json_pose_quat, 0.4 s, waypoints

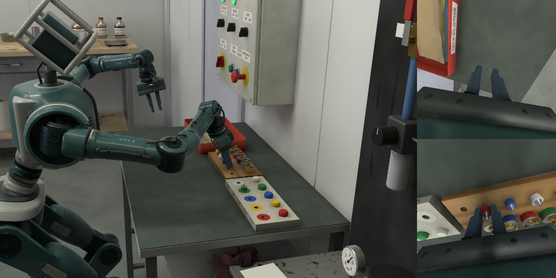R 596 -50 40, 34 0 -94, -1 100 -1, 18. L 402 333 143, 21 0 -98, -98 0 -21, 20. Base. Camera 138 -1499 679, 24 91 -34, 97 -25 1
{"right": {"position": [0.596, -0.050, 0.040], "rotation": [0.171, -0.005, 0.985, -0.002], "gripper": 0.018}, "left": {"position": [0.402, 0.333, 0.143], "rotation": [0.076, -0.703, 0.703, -0.072], "gripper": 0.020}, "base": [0.000, 0.000, 0.000]}

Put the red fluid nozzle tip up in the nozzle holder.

{"right": {"position": [0.596, -0.058, 0.076], "rotation": [0.172, -0.004, 0.985, -0.002], "gripper": 0.015}}
